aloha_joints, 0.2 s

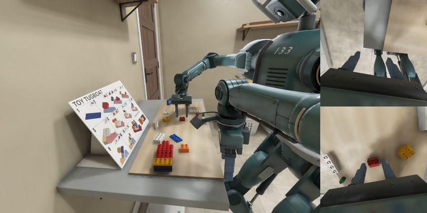R joints 90 66 -105 114 -97 76 -36, 400 -299 45, 0 0 -100, 100 -8 0, 44. L joints 86 58 -93 138 -97 88 -112, 302 193 92, 0 1 -100, -21 -98 -1, 76. Torso joints 376. Base. Camera 437 571 401, 9 -94 -32, -99 -7 -7
[1.492, 1.019, -1.619, 2.409, -1.686, 1.532, -1.961, 0.69, 1.566, 1.155, -1.827, 1.995, -1.688, 1.334, -0.636, 0.40, 0.376, 0.000, 0.000, 0.000]

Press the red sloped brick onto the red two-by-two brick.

[1.492, 1.019, -1.619, 2.409, -1.686, 1.532, -1.961, 0.69, 1.538, 1.147, -1.837, 1.984, -1.712, 1.304, -0.624, 0.40, 0.376, 0.000, 0.000, 0.000]
